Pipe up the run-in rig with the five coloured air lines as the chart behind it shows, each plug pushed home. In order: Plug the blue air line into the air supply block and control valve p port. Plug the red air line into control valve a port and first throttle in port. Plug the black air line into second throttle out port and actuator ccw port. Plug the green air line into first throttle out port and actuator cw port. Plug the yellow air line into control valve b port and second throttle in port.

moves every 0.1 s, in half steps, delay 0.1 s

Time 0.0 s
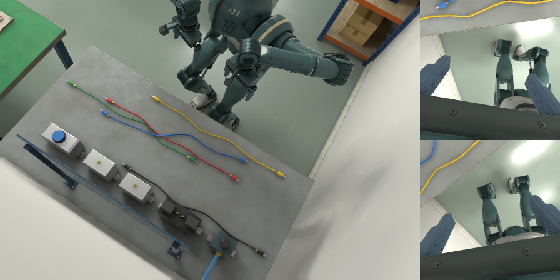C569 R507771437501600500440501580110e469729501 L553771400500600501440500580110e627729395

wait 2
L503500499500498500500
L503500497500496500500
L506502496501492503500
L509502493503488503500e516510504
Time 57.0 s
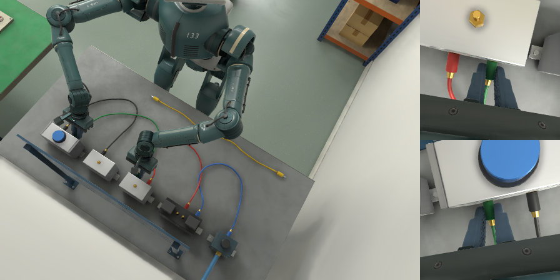C569 R399840372478591465415499553014e391771461 L463840334479592467415500553013e543763359

R496500494 L496498494
R501500503 L501498503
R502500505 L502498505
hold
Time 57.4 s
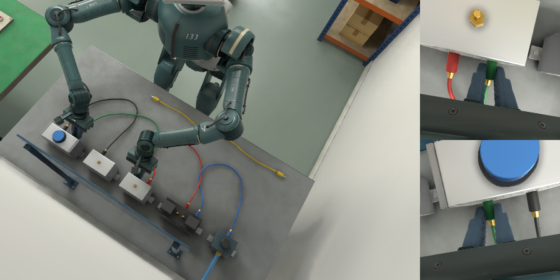C569 R399841372477590463415500553014e390771462 L463841334478591465415499552013e545763358

L503498503
hold
L500498500
hold
hold
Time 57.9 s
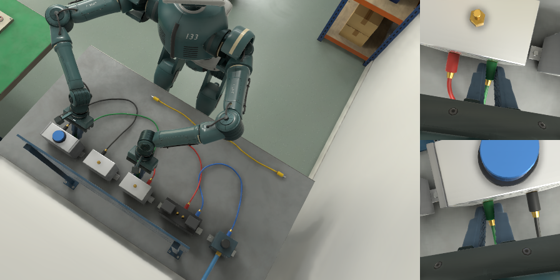C569 R399841372477590463415500553014e390771462 L463841334478591465415499553013e545763358

L501498503
R503500503500500500512 L501498503500500500513
hold
hold
R499500502
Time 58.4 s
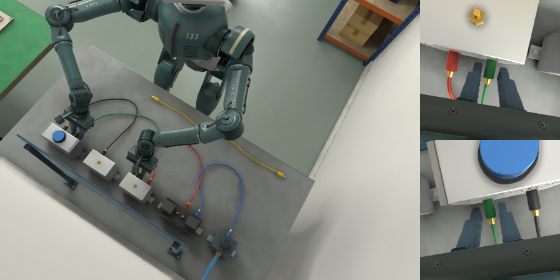C569 R399840373477590463415500552026e390771463 L463840334478591465415499553026e545763359

R501498503501502498500
R513484511500510500500 L521484508500492500500
R528464523500520500500 L545464517500482500500
R547458534500530500503 L577458518498472499500
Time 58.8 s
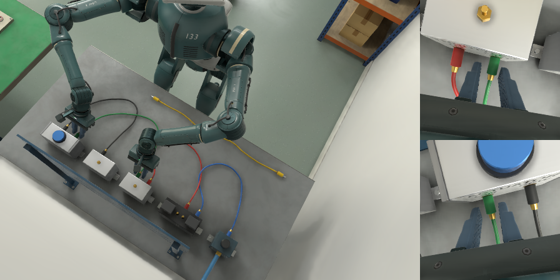C569 R401838375475590464418500557026e390771463 L466838335479591464413499549026e546762358

R562464540500538500500 L603464515500464500503
R570472541500542500500 L620474510500460500500
R571478539500544500500 L625482508500460500500
R571484539500544500500 L627486509500460500500
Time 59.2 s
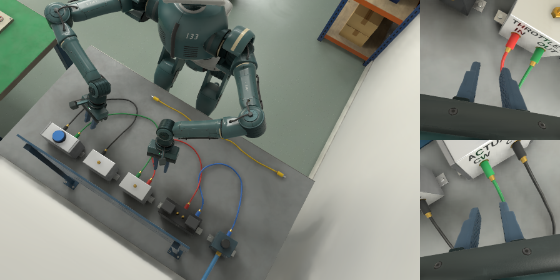C569 R415831383466590473437500578029e391766460 L489831338490591459403500524029e562756359

R571488539500542500503 L628490507500460500500e596496523
R572492537500544500500 L630492505500458500500e598502530
R572494537501544498500 L628494505501458498503e596510535
R572496537501544498500e537498452 L628498505501460498500e595518544
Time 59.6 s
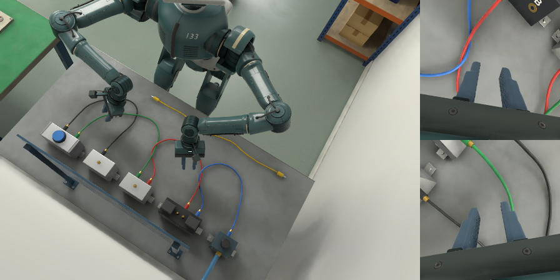C569 R432828393459590487469500595032e398766449 L519828340503591458400499490032e589756366

R573498538500544500500e541480451 L629500507501458498500e598536551
R573500538500544500500e552466451 L629502507501458498500e596550557
R572504537500544500503e553466454 L630504505501458498503
R572508537498544499500e551476459 L628508505500458500500
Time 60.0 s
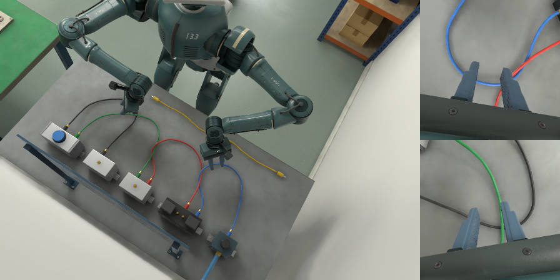C569 R446828400457590500498500600032e406762441 L544828341515591461407500464035e606763375

R572510537498546499500e552482462 L626510506500458500500
R572512537501546498500e549494465 L626512506501458498500
R572516537499544497503e543510469 L628514507501458498500
R569518538498542499500e542516473 L623516507501460498500
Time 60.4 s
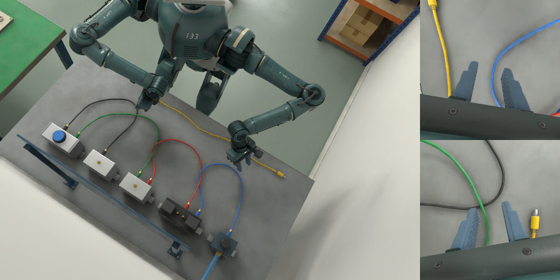C569 R462830409460590514532500595037e418758432 L572830342526591468423500436035e622772392

R568516536500540500500e539518476 L619516508501464498503
R561516531501534498500e535520479 L606516507501470498500
R552514526501526498500e530520483 L590514505498476499500
R539512521498518499500e524516487 L567512503498482499500
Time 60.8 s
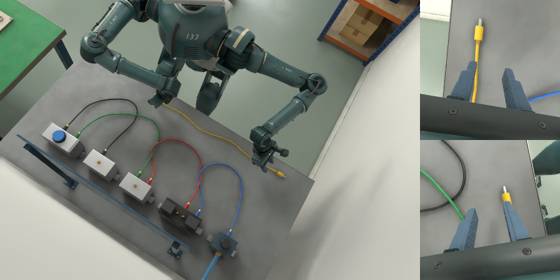C569 R476834416465591524557500582038e426762427 L596834344534591476442500419038e629781409

R527510514498512499500 L548510503501488498500
R514506507500508500500 L525504501501494498500
hold
L500500500
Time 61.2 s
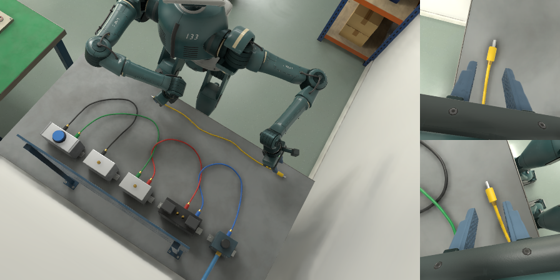C569 R481836419467591527564500577038e430764425 L605835344536591478448500415038e631783415

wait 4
L498500499
hold
hold
R495518507500490500492 L507518494500500500491
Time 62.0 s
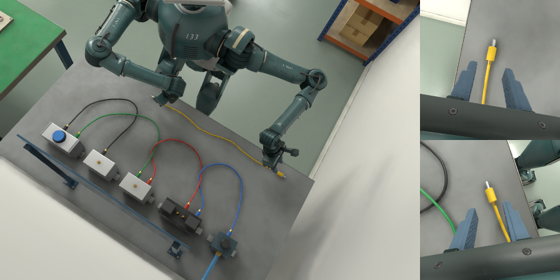C569 R481836419467591527563500577038e430765425 L604835344536591478448500415038e631783415

R491536512500482500485 L515536488500500500484
R489544513501482498500 L517544487
R489544513501484498500 L517542487
R488540510 L515538488500502500500
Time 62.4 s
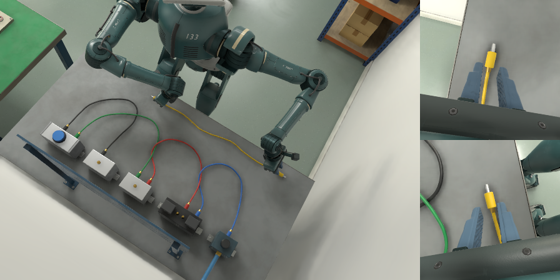C569 R479843421465591523554500584023e430767425 L607843342536591478448500415022e631782414

R488532508 L512532492
R491522507 L508522495
R494514504 L508514496
R496508500 Le501490498
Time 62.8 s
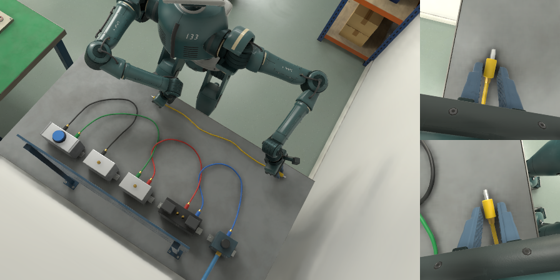C569 R477850423464591522552499585023e428771425 L610849340536591478447500415022e631781413

L500502500
hold
hold
R498502499499500502477 L500502500500500500478
hold
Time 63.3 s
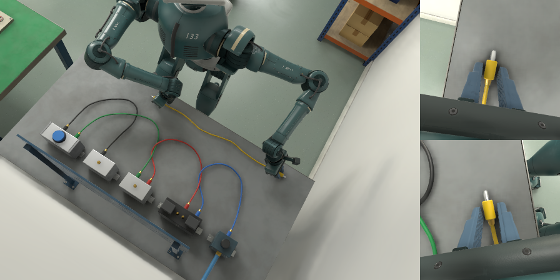C569 R477850423465591522552499585023e428771425 L610849340536591478447500415022e631780412

hold
hold
hold
hold
R496488492500496500500 L492486499502504501500
